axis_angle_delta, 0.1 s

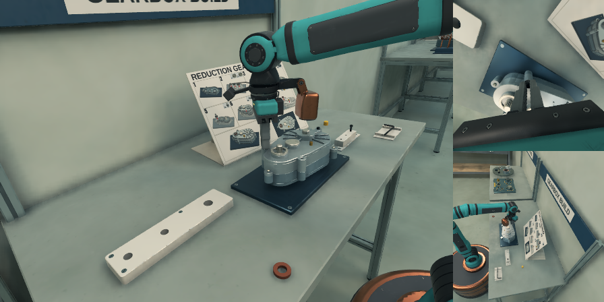R 537 105 100, 0 -1 -100, 67 -75 0, 8. Camera 181 633 382, 62 -66 -42, -75 -65 -8

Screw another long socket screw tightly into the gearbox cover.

position: 0.0 0.0 0.0; gripper: 2.3
